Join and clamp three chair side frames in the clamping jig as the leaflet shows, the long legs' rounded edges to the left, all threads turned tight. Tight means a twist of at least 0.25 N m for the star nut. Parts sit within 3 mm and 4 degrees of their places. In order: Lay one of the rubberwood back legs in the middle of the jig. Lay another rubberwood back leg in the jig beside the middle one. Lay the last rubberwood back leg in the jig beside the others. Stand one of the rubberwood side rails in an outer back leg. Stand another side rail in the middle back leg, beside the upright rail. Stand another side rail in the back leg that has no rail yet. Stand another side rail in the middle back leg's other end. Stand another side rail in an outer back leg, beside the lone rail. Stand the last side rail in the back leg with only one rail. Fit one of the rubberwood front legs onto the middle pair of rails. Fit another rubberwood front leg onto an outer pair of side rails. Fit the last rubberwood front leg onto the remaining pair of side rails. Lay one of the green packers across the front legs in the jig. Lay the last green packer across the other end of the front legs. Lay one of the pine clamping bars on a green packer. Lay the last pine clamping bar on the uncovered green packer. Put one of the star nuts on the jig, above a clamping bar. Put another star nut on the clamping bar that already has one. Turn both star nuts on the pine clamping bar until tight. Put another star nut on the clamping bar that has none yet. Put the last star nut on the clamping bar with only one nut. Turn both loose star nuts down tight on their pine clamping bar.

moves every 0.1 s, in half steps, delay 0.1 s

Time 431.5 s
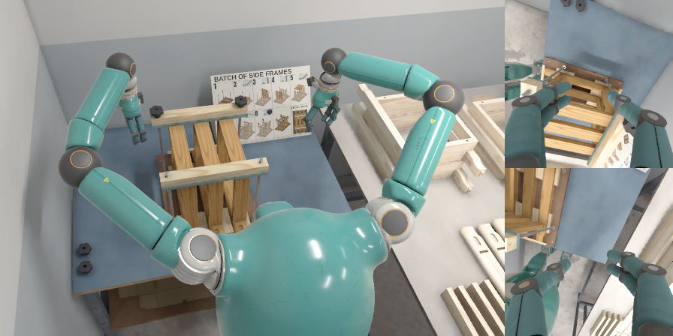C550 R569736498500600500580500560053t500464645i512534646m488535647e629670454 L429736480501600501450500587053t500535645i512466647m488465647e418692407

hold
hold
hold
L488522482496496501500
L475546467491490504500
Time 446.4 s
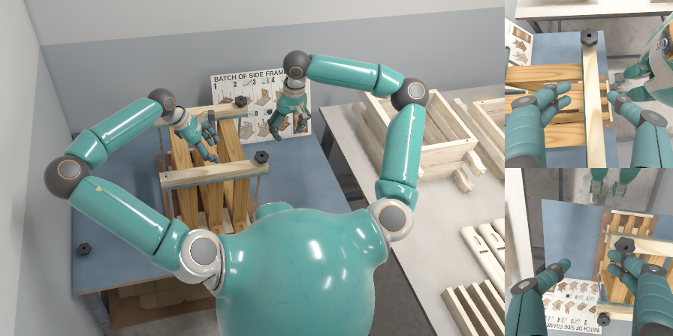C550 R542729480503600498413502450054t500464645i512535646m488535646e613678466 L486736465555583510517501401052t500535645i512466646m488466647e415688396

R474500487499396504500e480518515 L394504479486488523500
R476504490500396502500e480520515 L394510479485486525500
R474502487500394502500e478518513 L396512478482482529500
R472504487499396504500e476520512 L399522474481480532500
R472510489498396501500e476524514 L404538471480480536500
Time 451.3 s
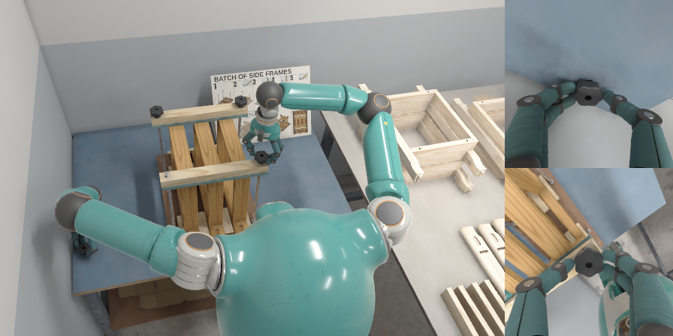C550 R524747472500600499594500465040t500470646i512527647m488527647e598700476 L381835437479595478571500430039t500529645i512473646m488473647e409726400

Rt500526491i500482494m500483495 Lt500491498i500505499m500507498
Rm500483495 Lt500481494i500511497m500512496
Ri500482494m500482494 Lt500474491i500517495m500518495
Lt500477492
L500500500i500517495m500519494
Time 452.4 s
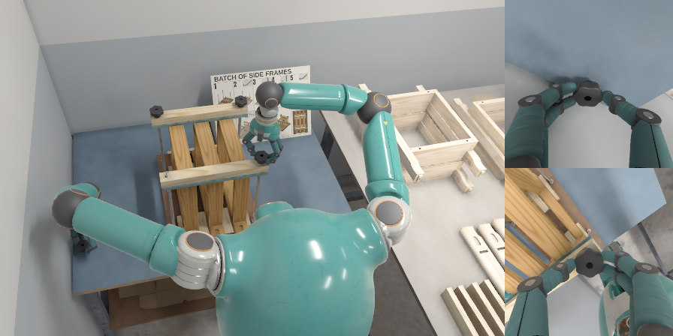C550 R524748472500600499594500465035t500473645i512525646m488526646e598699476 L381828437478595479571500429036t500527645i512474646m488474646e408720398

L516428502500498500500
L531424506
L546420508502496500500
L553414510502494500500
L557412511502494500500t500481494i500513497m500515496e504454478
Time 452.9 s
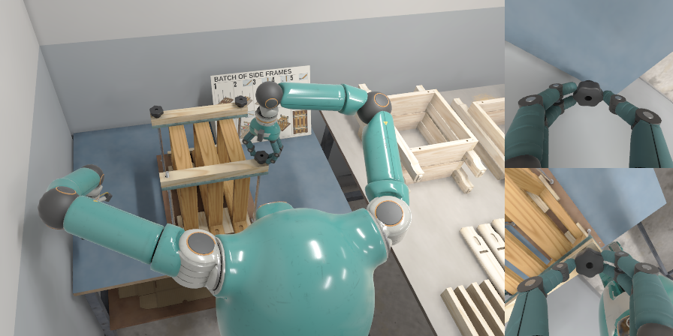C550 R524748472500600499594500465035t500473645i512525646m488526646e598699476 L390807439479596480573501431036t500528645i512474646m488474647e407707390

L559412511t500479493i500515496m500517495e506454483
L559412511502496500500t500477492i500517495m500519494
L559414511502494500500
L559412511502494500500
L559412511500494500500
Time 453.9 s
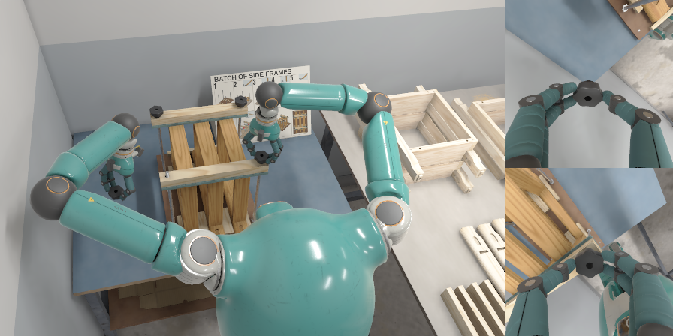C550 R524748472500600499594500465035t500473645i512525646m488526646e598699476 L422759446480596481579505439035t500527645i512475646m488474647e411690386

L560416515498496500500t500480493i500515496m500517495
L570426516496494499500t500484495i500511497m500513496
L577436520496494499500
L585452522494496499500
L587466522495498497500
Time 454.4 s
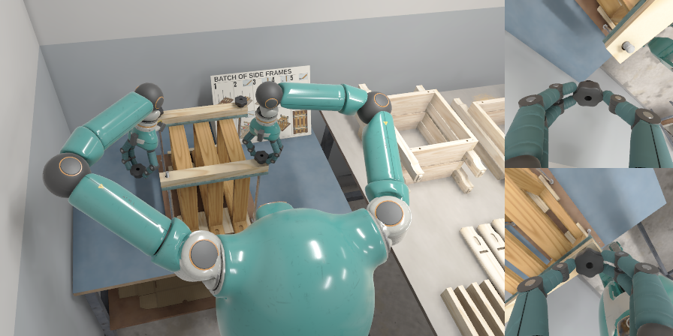C550 R524748472500600499594500465035t500473645i512525646m488526646e598699476 L439741450481596478581503442036t500527645i512474646m488474647e417683393

L576478519495500497500
L558490515e532482537
L535512509498498500500
L519526505
L506524501
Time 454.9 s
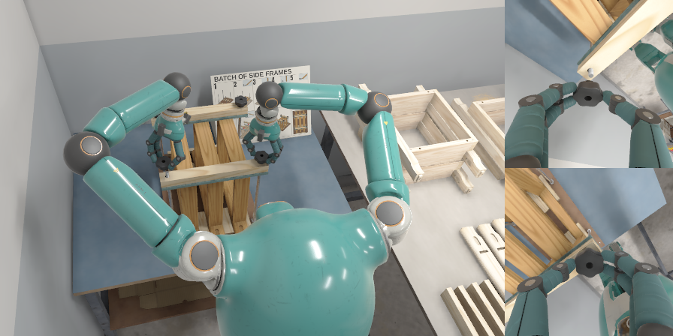C550 R524748472500600500594500465035t500473645i512525646m488526646e598699476 L455739454483595475582500443036t500527645i512474646m488474647e425678405

hold
L500500500
hold
E502502
E517514
E541533
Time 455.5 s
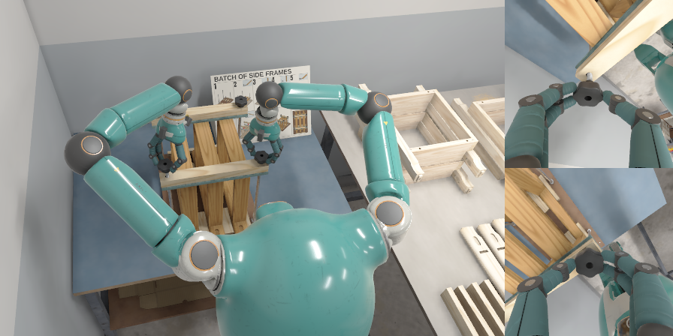C550 R524748472500600499594500465035t500473645i512525646m488526646e598699476 L455741454483595475582499443036t500527645i512474646m488474647e425679406

E559547
E557546
hold
hold
hold
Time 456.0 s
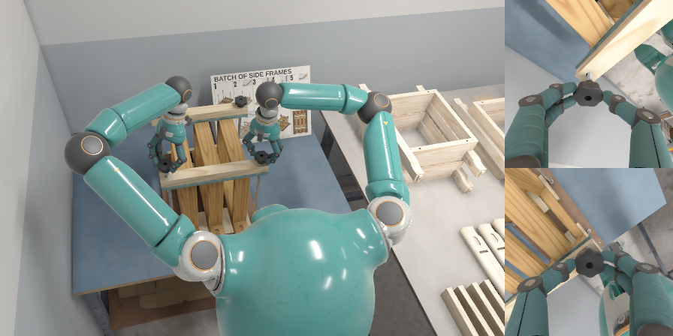C550 R524748472500600499594500465035t500473645i512525646m488526646e598699476 L455741454483595475582499443036t500527645i512474646m488474647e425679406

hold
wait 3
L502506501
L503512502
L503512502
L503506499
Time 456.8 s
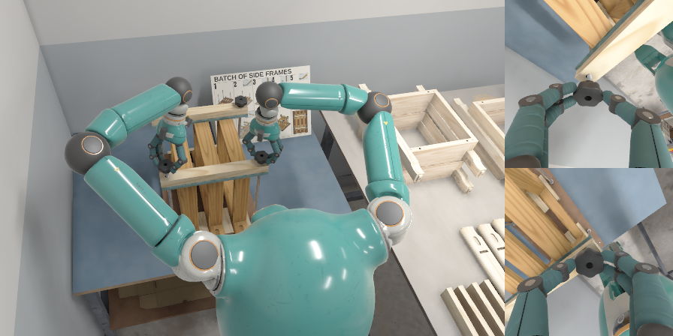C550 R524748472500600499594500465035t500473645i512525646m488526646e598699476 L456743454483595475582499443036t500527645i512474646m488474647e425680407

L501504498
L500504500
L499504502
L499504502
L498502499
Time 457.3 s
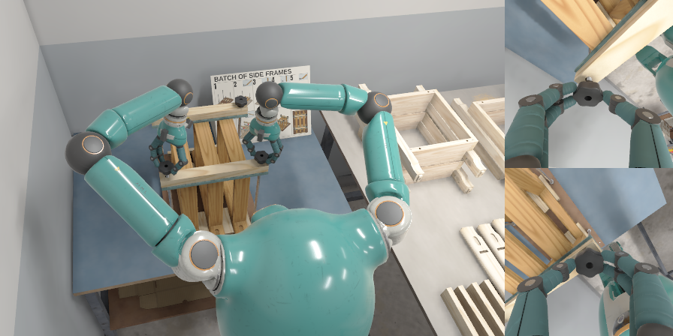C550 R524748472500600499594500465035t500473645i512525646m488526646e598699476 L456744455483595475582499443036t500527645i512474646m488474647e425680407

L499502497
L500504496
L502506497t500483494i500513496m500514496
L503506499t500481494i500515496m500516496
Lt500484495i500512496m500513496
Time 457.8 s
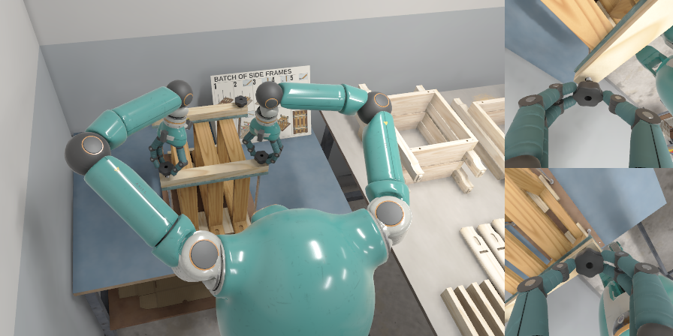C550 R524748472500600499594500465035t500473645i512525646m488526646e598699476 L456745454483595475582499443036t500527645i512474646m488474646e425680407

L501500503
L500502500
L498502499i500512497
hold
hold
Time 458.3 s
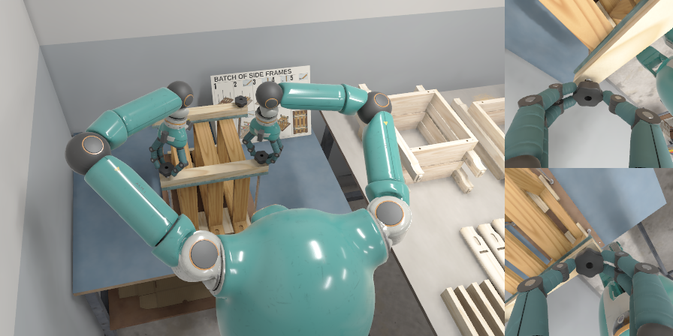C550 R524748472500600499594500465035t500473645i512525646m488526646e598699476 L456745454483595475582499443036t500527645i512474646m488474646e425681407

hold
L500506500
L500512500
L500512500
L500506500t500488497i500509498m500510498
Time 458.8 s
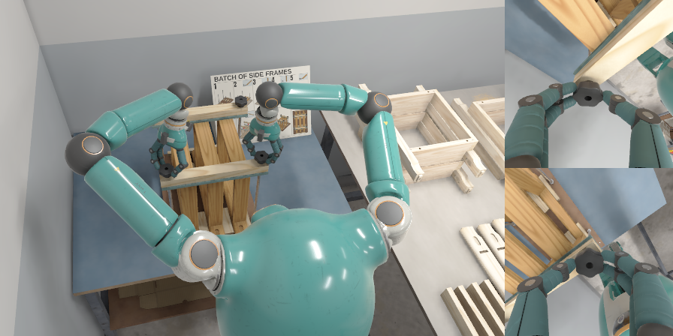C550 R524748472500600499594500465035t500473645i512525646m488526646e598699476 L456747454483595475582499443036t500527645i512474646m488474646e424681407

Lt500496499i500503499m500503499
L500498500t500501500i500499500m500499500
Lt500502500i500498500m500498500
L500492500t500503500i500497500m500497500
L500468500t500503500i500496500m500496500
L500444500501498498500t500506500i500494500m500494500
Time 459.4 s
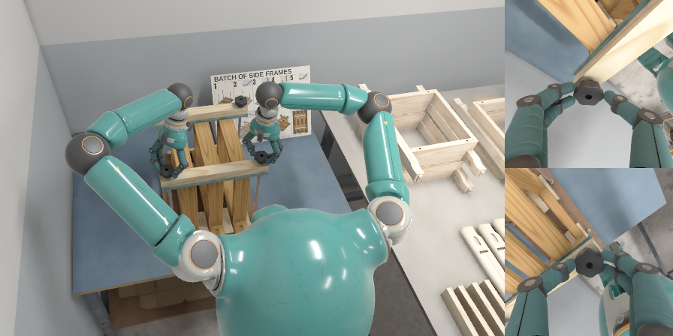C550 R524748472500600499594500465035t500473645i512525646m488526646e598699476 L456746454483595475582499443042t500531645i512472646m488471647e424681407

L502440501507484499500t500504500
L503448504515466502500t500503500i500496500m500496500
L502460501522446501500e495478465
L497472496528428500500t500501500e485484453
L495488493530418496500e477498448
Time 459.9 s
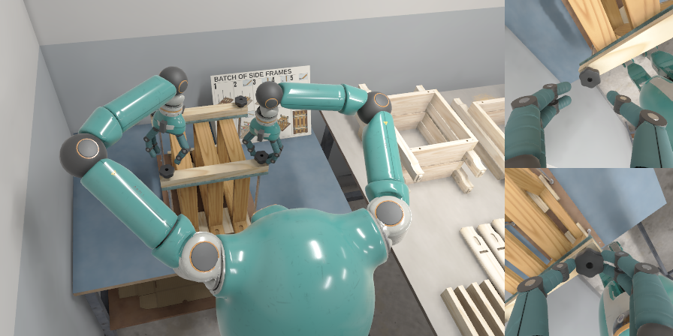C550 R524748472500600499594500465035t500473645i512525646m488526646e598699476 L456733455490598483595505471052t500535645i512466646m488466646e424676402

L494496490529416493500e474504444
L496506491521426491500e479504452
L498512495516440493500
L501524498509464496500
L500536500504484497500
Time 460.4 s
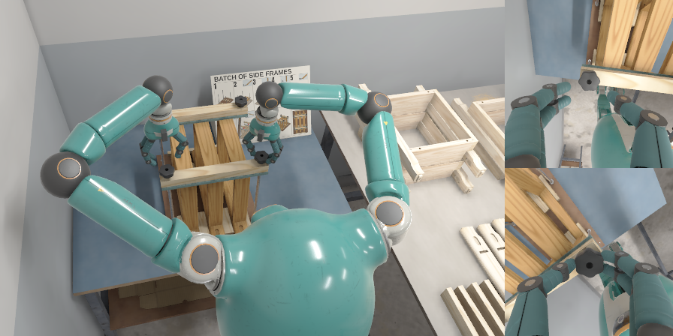C550 R524748472500600499594500465035t500473645i512525646m488526646e598699476 L455733454501600500593499536053t500536645i512466646m488465646e419677389

L500526500501494498500
hold
hold
L500518500
L499538502497500501500
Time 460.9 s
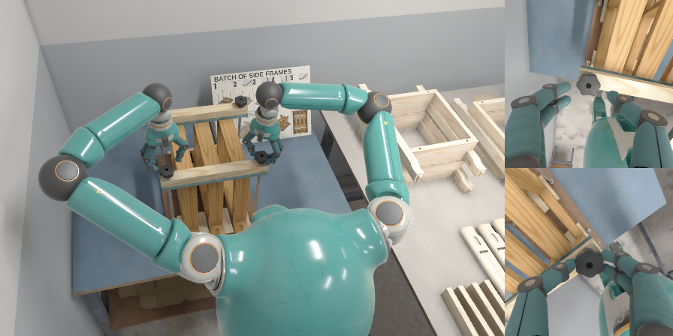C550 R524748472500600500594500465035t500473645i512525646m488526646e598699476 L456738454501600501592498540053t500536645i512466646m488465646e418678388

L499544502
L500538500t500496500i500504500m500504500
L501522498t500495500m500505500
L500510500i500505500m500505500
Lt500495500i500504500m500505500
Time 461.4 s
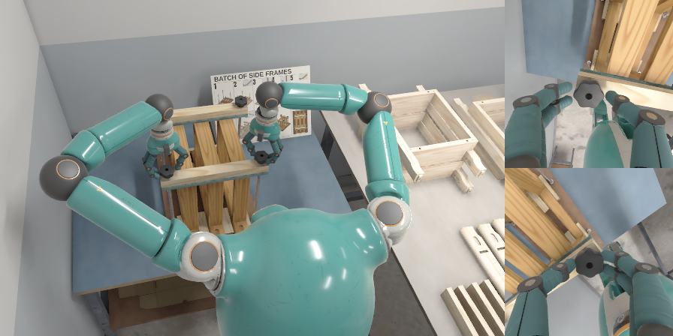C550 R524748472500600499594500465035t500473645i512525646m488526646e598699476 L455747454501600500592499540046t500532645i512469646m488469647e417681390

L500502500t500495500i500504500m500505500
Lt500495500i500504500m500505500
L501502498t500501500i500504500m500505500
Li500504500m500500499
Lt500495499i500502500m500503499
Lt500484496i500508498m500509498
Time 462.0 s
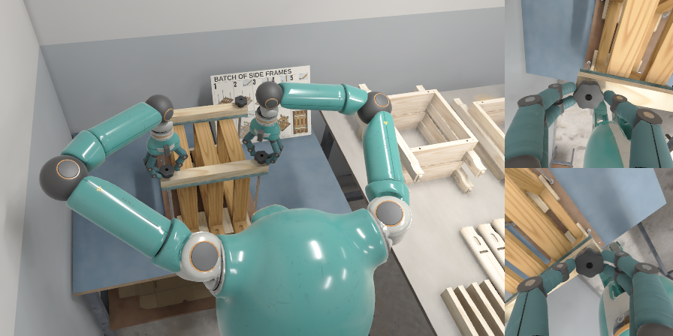C550 R524748472500600499594500465035t500473645i512525646m488526646e598699476 L455747454501600500592499540040t500531646i512474646m488473646e417681390

Lt500476492i500514496m500516496
L500500500t500475491i500517495m500518495
Li500518494m500519494
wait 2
R501502498 L498502499i500517495
R501502498500508500500 L498502499500508500500
R501502498500548500500 L500502500500550500500
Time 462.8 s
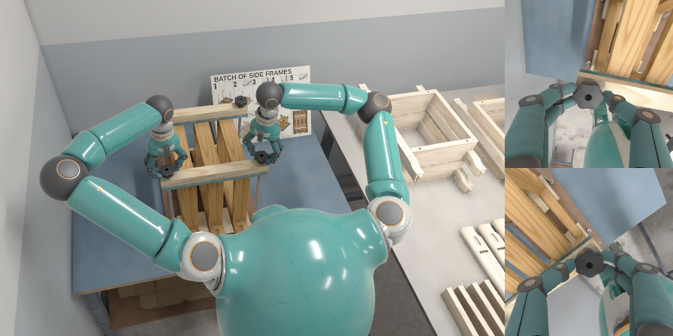C550 R524748472500600500593500464035t500473645i512525646m488526646e598699476 L455748454501600500592499540035t500527645i512475646m488475646e417681390

R501502498498594499500 L500502500500594500500e498506503
R501502498498616499500 L498502499501614498500
R499502497500622500500e502474492 L498502499501620498500
R499502497500622500500 L500502500500622500500
R498502499498622499500 L499502502502622501500e498506503
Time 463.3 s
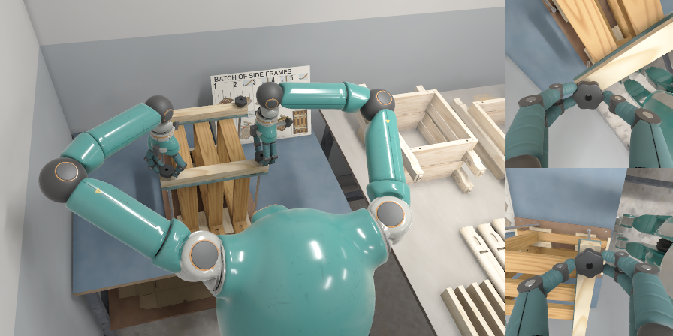C550 R524748472499600500530500405035t500473645i512525646m488526646e599695475 L455748454501600500588499452035t500527645i512475646m488475646e416683390

R498502499498620499500e498476492 L499502502500620500500
R498502499500620500500 L499502502500620500500
R497502498500622500500e500474488 L499502502500620500500
R497502501498620499500 L499502502500620500500
R497502501498620499500e497474489 L499502502500620500500
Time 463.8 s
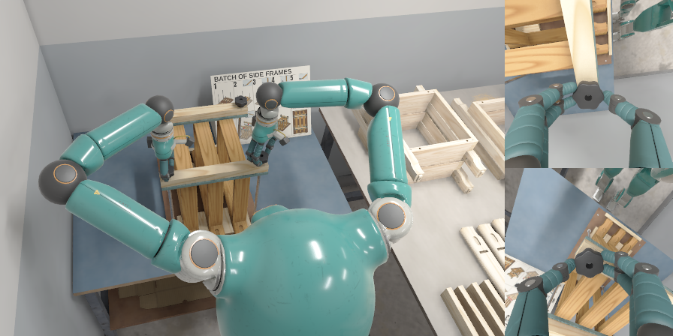C550 R524748472500600500428500431035t500473645i512525646m488526646e599689473 L455748454501600500496500400035t500527645i512475646m488475646e415685391

R497502501500620500500 L499502502500620500500
R497502501500620500500e499472486 L501502503500620500500
R497504501500622500500 L502502501500620500500
R497504501500622500500 L502502501500620500500e497506501
R499504502500620500500e497472485 L502502501498620499500
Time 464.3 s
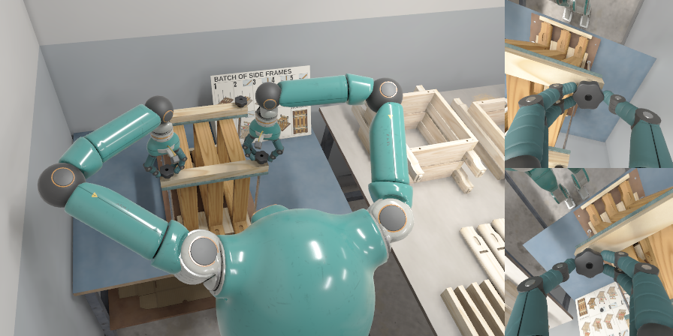C550 R524748472500600499410500545035t500473645i512525646m488526646e598680469 L455748454501600501405501469035t500527645i512475646m488475646e413689391

R499504502500620500500 L502502501500622500500
R499504502500620500500e496470482 L502502501500622500500
R500504500500620500500 L500502500499620502500
R500504500500620500500e491470479 L500502500499618502500e498506503
R500504500498620499500 L500502500500620500500
